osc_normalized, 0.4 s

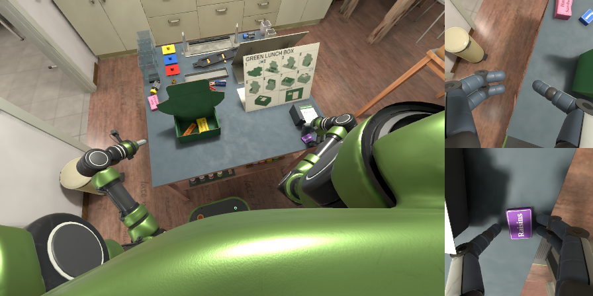R 376 -579 23, 1 0 -100, -97 -25 -1, 58, tips 0 -39 145, 12 37 147, -12 37 147. L 494 298 143, 55 15 -83, 24 -97 -2, 40, tips 0 29 130, 12 -28 131, -12 -28 131. Base. Camera 89 -15 821, 39 -10 -91, -26 -97 0

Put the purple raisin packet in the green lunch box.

[0.004, -0.005, -0.004, 0.000, 0.000, 0.000, 0.08, 0.000, 0.000, 0.000, 0.000, 0.000, 0.000, 0.000, 0.000, 0.000, 0.001, -0.002, 0.000, 0.000, 0.000, 0.000, 0.37, 0.000, 0.000, 0.000, 0.000, 0.000, 0.000, 0.000, 0.000, 0.000, 0.000, 0.000, 0.000]
